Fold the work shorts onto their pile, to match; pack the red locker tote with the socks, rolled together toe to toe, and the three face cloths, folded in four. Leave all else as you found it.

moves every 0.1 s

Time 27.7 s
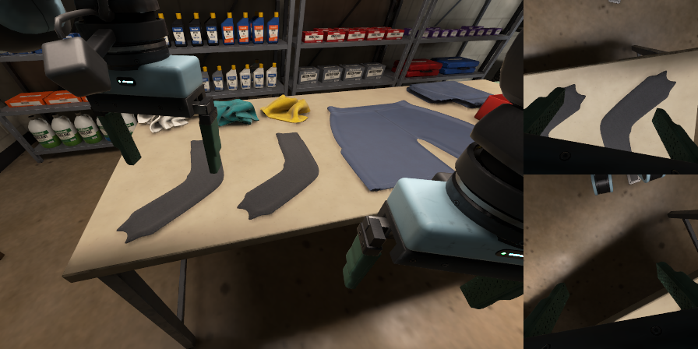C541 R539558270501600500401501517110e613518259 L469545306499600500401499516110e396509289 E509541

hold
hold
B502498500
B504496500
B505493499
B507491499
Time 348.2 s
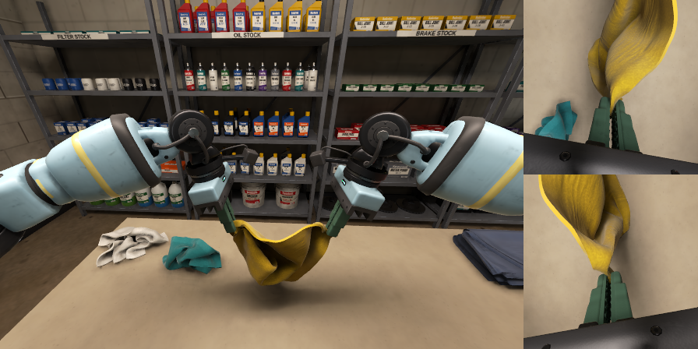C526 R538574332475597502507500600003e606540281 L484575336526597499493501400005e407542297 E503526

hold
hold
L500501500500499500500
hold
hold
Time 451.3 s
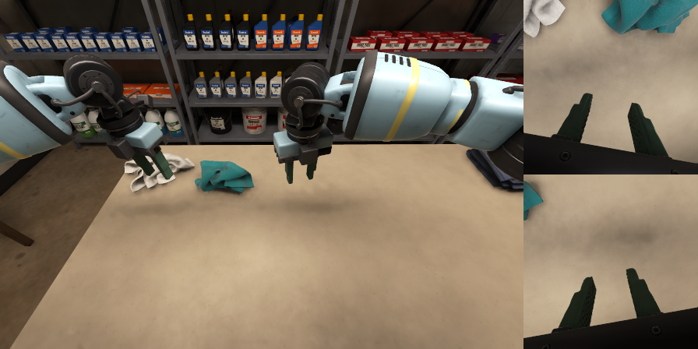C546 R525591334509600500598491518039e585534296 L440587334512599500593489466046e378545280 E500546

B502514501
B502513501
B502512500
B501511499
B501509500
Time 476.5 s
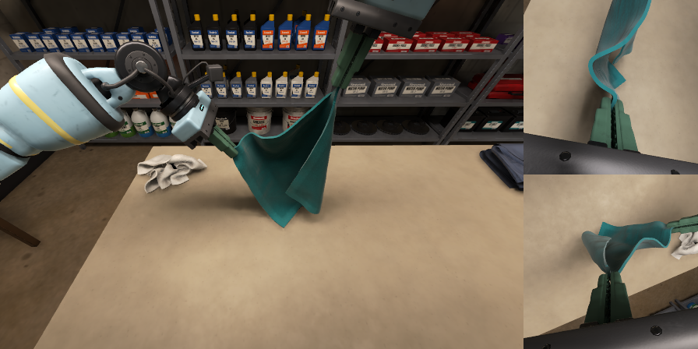C546 R533535335480598501403480511003e597512286 L485574337559581499499500400003e394547291 E500546

R520510496501491504500 L499484496500500512500
R520509496502492504500 L501484496500500511500
R520509496502492504500e522509490 L504484495500500510500
R520509496502492504500 L507483494500500510500
R521509496502493504500 L509483493500500510500
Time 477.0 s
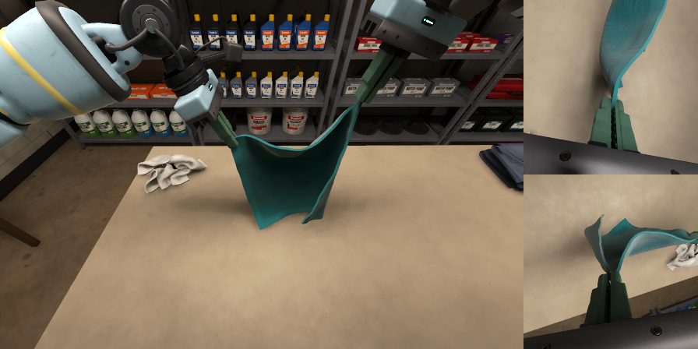C546 R545541332471596501404471492003e609519281 L486565335540592500499500400003e402536295 E500546

R522510496502493504500 L512484492500500510500
R523510495502493504500 L514483491500500510500
R522510495502493504500 L515482491500500510500
R520508495502494503500 L515485492500500509500
R517507496502495502500 L513488494500500507500
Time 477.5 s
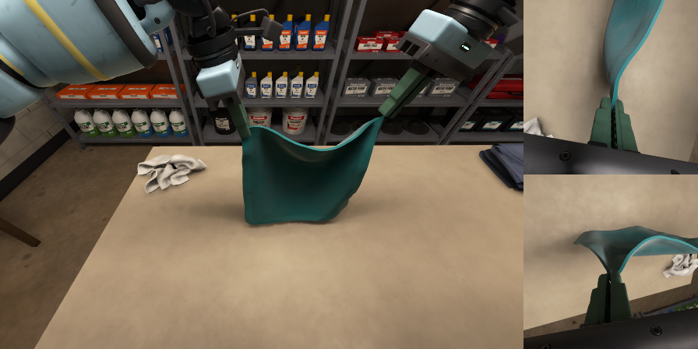C546 R556546329465594500409465479003e619526275 L493556330523597500499500400003e414525297 E500546

R512505497501496502500 L509491496499500505500
R508504498 L506493497499500504500
R504502499500499501500 L504496498500500502500
hold
R500500500
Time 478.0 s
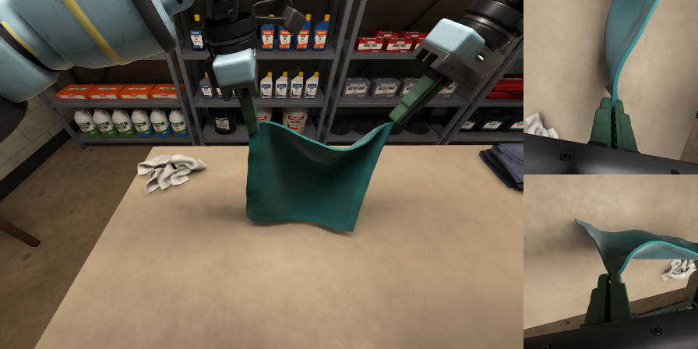C546 R560548328462593500410463475003e622528272 L496553329517599500500500400003e420522298 E500546

hold
hold
hold
hold
hold
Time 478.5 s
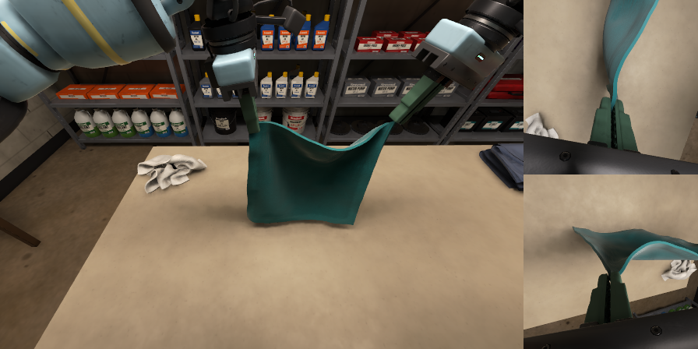C546 R560548328462593500410464475003e622528272 L497553329517599500499500400003e420522298 E500546

hold
hold
hold
hold
hold
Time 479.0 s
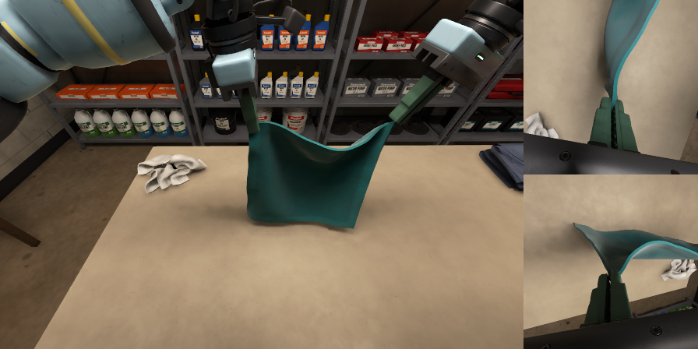C546 R560548328462593500410464475003e622528272 L497553329517599500499500400003e420522298 E500546

hold
hold
hold
hold
hold
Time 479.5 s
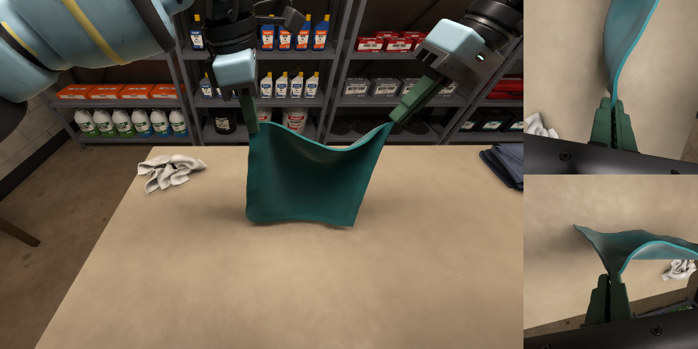C546 R560548328462593500410464475003e622528272 L497553329517599500499500400003e420522298 E500546

hold
hold
hold
hold
hold
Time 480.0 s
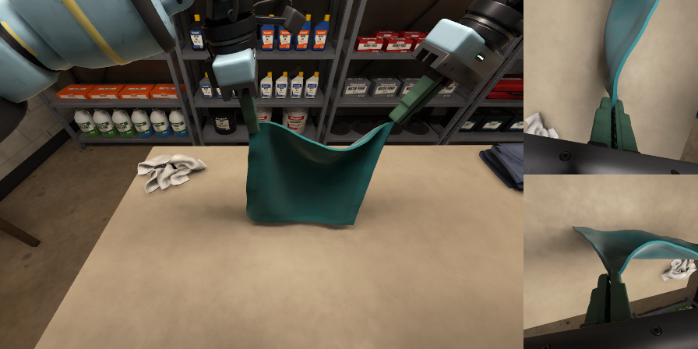C546 R560548328462593500410464475003e622528272 L497553329517599500499500400003e420522298 E500546

hold
hold
hold
hold
hold
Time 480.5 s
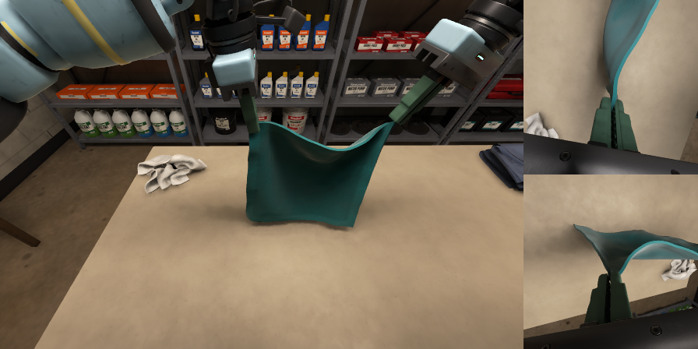C546 R560548328462593500410464475003e622528272 L497553329517599500499500400003e420522298 E500546

hold
hold
hold
hold
hold
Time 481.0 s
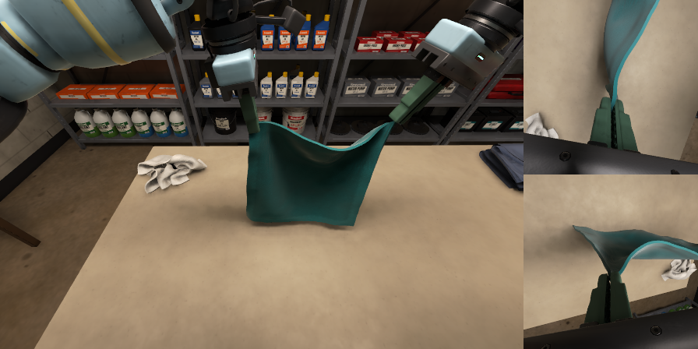C546 R560548328462593500410464475003e622528272 L497553329517599500499500400003e420522298 E500546

hold
hold
hold
R499498497 L498499498
R498497494500501500500 L496497495
R497495490499502500500 L493495492500500501500
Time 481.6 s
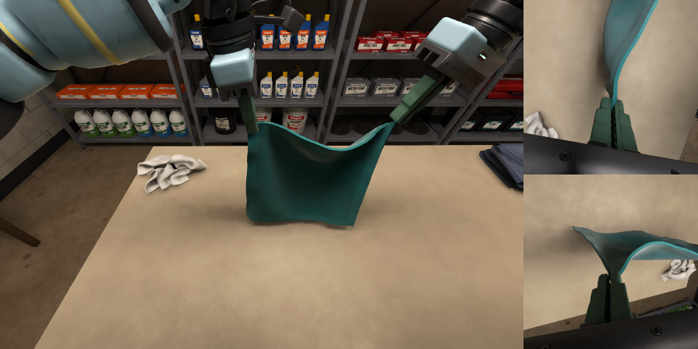C546 R560547327462593500410464476003e623528272 L496552328517599500499500400003e419522297 E500546

R496495486499503500500 L492494490
R496495484499504500500e505494492 L491495488500500501500
R495495483498504500500 L490496486500500502500e489494495
R495496483498504500500 L489497485
R495498483498503500500 L490497485499500501500
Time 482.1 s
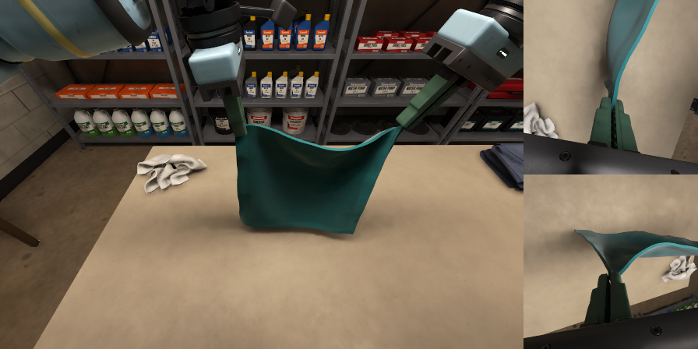C546 R558545320463593500409463482003e625526268 L491549322515599500499500400003e414519295 E500546

R495499483499502500500 L491499485499500501500
R495500484 L491501485
R495502484 L490503485
R494504484 L491504485
R495504486 L492504486
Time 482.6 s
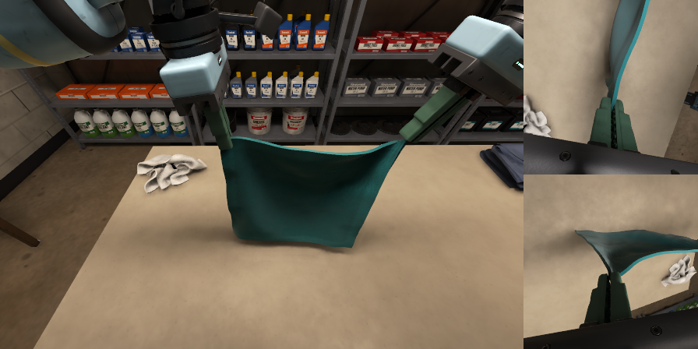C546 R554545310463593500408463485003e628526265 L486550313514599500499500400003e407519293 E500546

R497504489 L494504488
R498503492499500501500 L496503491
R498502494 L497502494
R499501497 L498501497
hold
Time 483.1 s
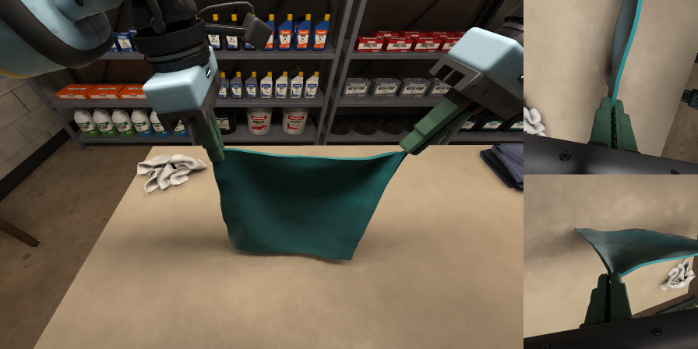C546 R553546306462593500408463485003e629527263 L483551309514599499499500400003e404520292 E500546

hold
hold
hold
hold
hold
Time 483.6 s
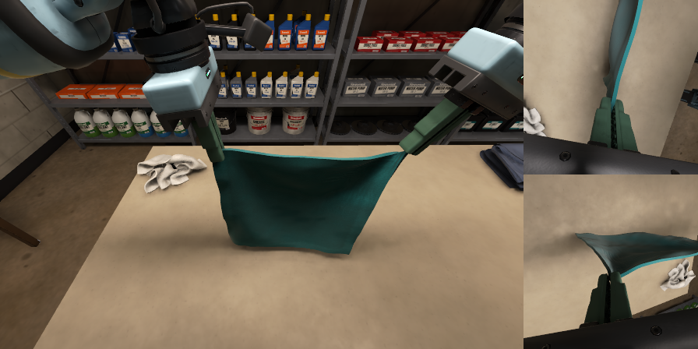C546 R553547306462593500409462485003e629527263 L483551309514599499499500400003e404520292 E500546

hold
hold
hold
hold
hold
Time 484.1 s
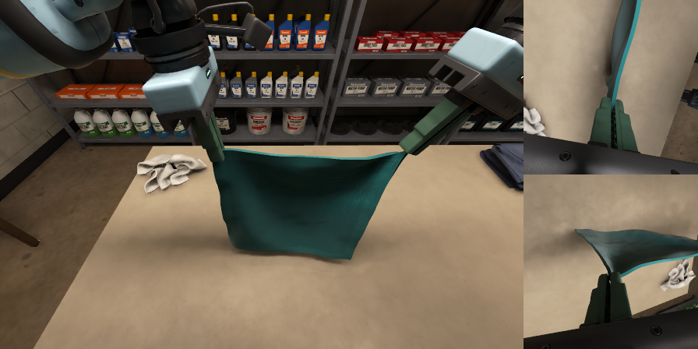C546 R553547306462593500409462485003e629527263 L483551309514599499499500400003e404520292 E500546

hold
hold
hold
hold
hold
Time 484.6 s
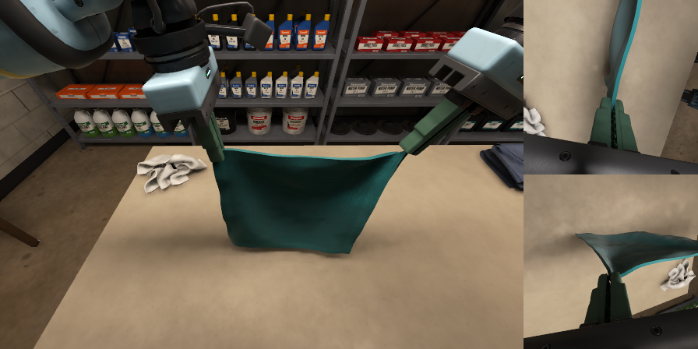C546 R553547306462593500409462485003e629527263 L483551309514599499499500400003e404520292 E500546

hold
hold
hold
hold
hold
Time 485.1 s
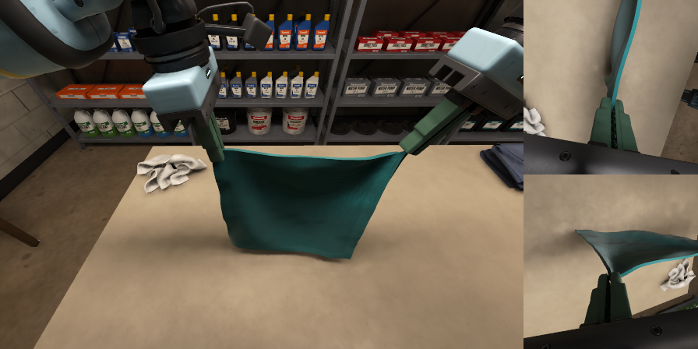C546 R553547306462593500409462485003e629527263 L483551309514599499499500400003e404520292 E500546

hold
hold
hold
hold
hold
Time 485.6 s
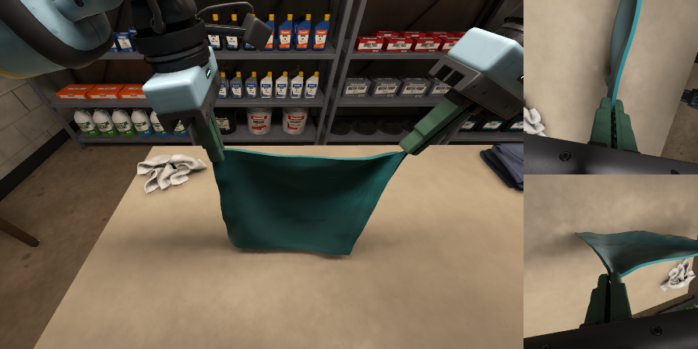C546 R553547306462593500409462485003e629527263 L483551309514599499499500400003e404520292 E500546

hold
hold
hold
hold
hold
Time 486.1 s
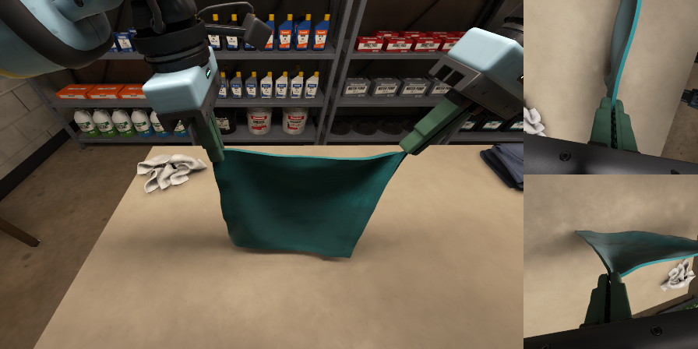C546 R553547306462593500409462485003e629527263 L483551309514599499499500400003e404520292 E500546

hold
hold
hold
hold
hold
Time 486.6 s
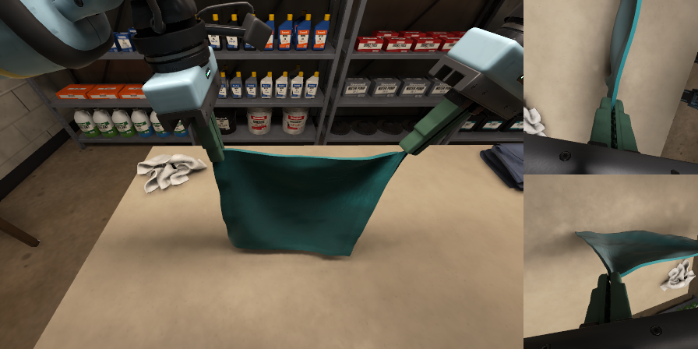C546 R553547306462593500409462485003e629527263 L483551309514599499499500400003e404520292 E500546

hold
hold
R500504503 L500503503
R500508506 L500507506
R500512511 L500512511
R500514515 L500514515
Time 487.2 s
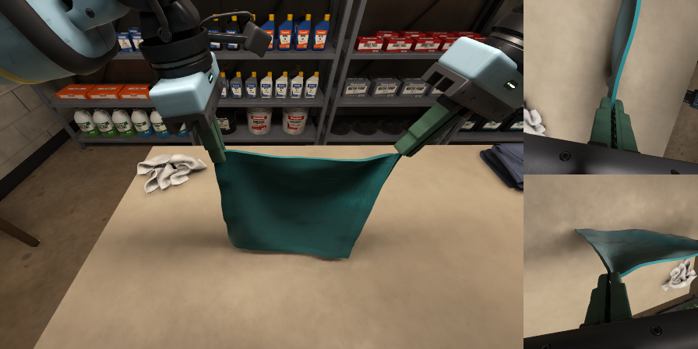C546 R553549308462593500409462485003e629528264 L483553310514599499499499400003e404522293 E500546

R500515519e496502506 L499516519
R500516522 L499516522
R500517522501500500500 L500517522501499500500
R501519520 L500519520
R500520518 L500520518501500500500
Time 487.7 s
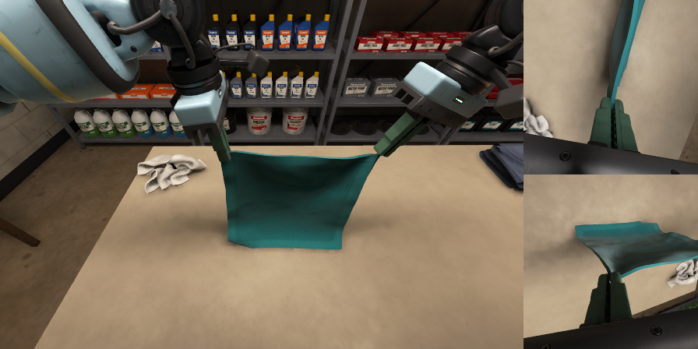C546 R553559319462593500409463485003e626532269 L483564322514599500500500400003e406527295 E500546

R500521517501501500500 L500521517
R500522516 L500522517501500500500
R500522517501500500500 L500522517502500500500
R500522518 L500521518
R500521518501500500500 L500520519
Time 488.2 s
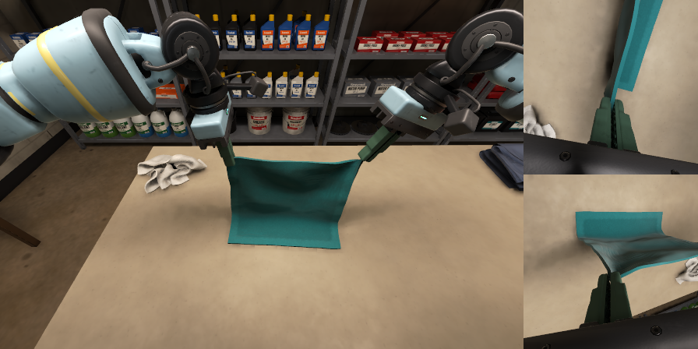C546 R554571329462593501408463485003e624537273 L483575331514599502499502400003e407534297 E500546

R500520519 L500520519502500500500e505507503
R500520519501500500500e493504508 L500520519e504506502
R499519519 L500518520502500500500
R499518520502500500500 L500518521
R500520521 L500519520502499500500
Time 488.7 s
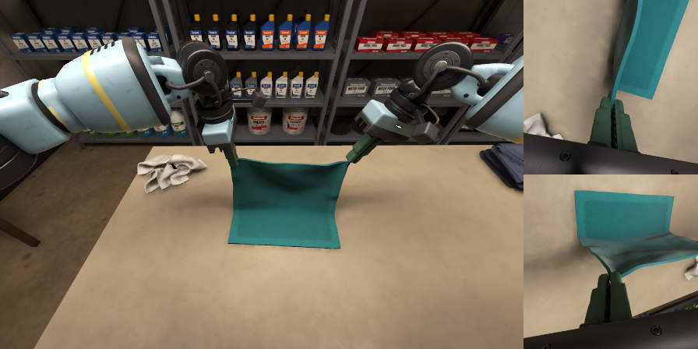C546 R553581339462593502409463484003e620540277 L483585342514599504499504400003e411538298 E500546

R500518521502501500500 L500519521503499500500
R500518520 L500518522504500500500
R500518521502500500500 L500518522504500499500
R500517522502500500500 L500517522504500500500
R499516523502500500500 L499517523504500500500
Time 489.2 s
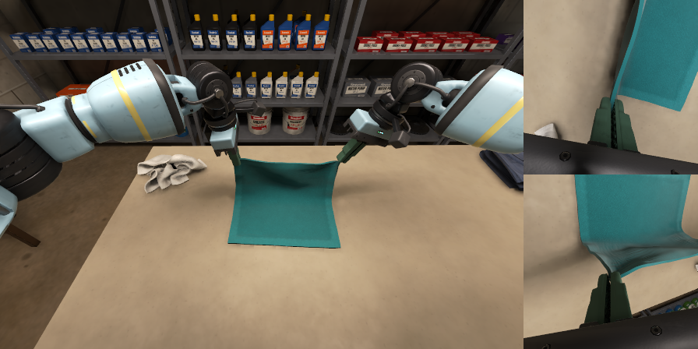C546 R554591350462592505409463483003e614544282 L483595353514599510499510401003e415543300 E500546

R500515523502500499500 L500515524504500500500
R500513523502500499500 L500513524504500500500
R500510521502500500500 L500510521503500500500
R500508518 L500508518503499500500
R500505514502500500500 L500505515
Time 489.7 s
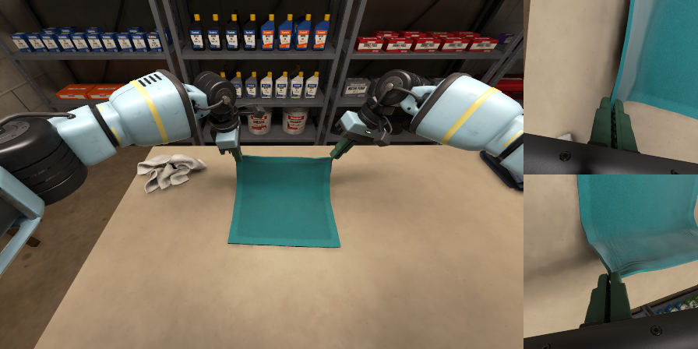C546 R554597361462592507408464482003e606548288 L483601364514598515499515401003e422547301 E500546

R500503510 L500503510502500500500
R500502505 L500501505
hold
hold
hold
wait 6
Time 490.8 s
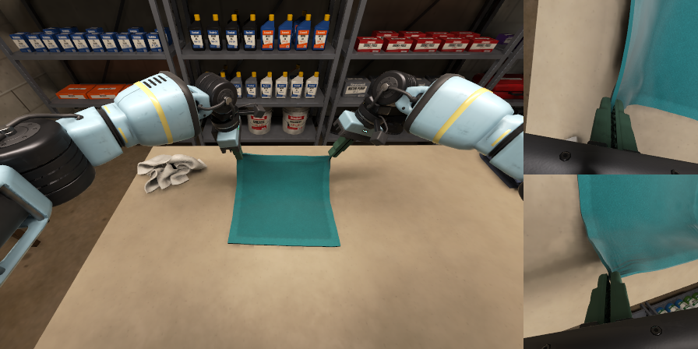C546 R554598364463592508408464482003e604548289 L483603368514598517500517402003e424547301 E500546

R500498496 L500498497501500500500
R500496492501500500500 L500495493503500500500
R500493487502500500500 L499492488504500500500
R499492483503500500500e518494489 L498491485505500500500
R499493480503500501500e520494487 L499492482506500500500
